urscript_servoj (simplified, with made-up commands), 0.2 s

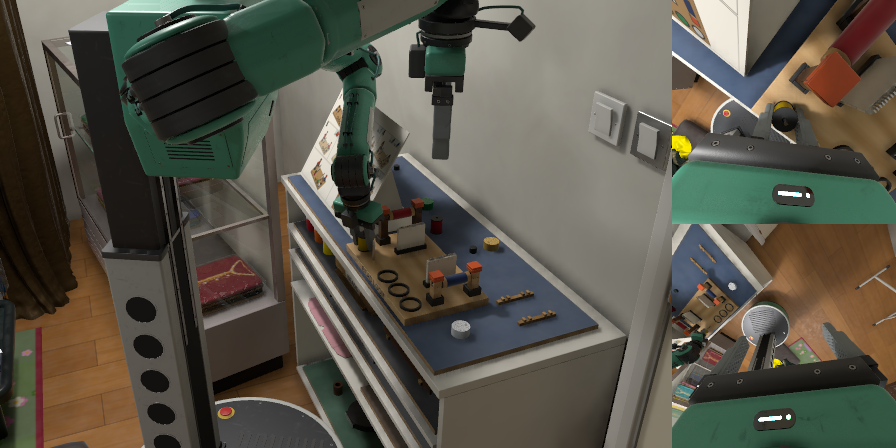R joints 132 61 -110 117 -65 97 -126, 467 -306 559, 0 0 -100, 0 -100 0, 110. L joints 46 52 -106 126 28 -81 149, 302 247 52, 11 19 -98, 86 -51 0, 30. Torso joints 800. Base. Camera 460 -1191 911, -13 86 -49, 99 14 -2
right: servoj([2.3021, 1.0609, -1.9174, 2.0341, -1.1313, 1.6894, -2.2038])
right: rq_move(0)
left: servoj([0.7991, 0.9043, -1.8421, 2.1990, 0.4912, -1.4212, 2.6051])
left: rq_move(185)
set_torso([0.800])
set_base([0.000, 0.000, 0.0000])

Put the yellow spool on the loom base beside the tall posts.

left: servoj([0.7983, 0.9078, -1.8415, 2.2024, 0.4891, -1.4203, 2.6055])
left: rq_move(210)
set_base([0.000, 0.000, 0.0001])
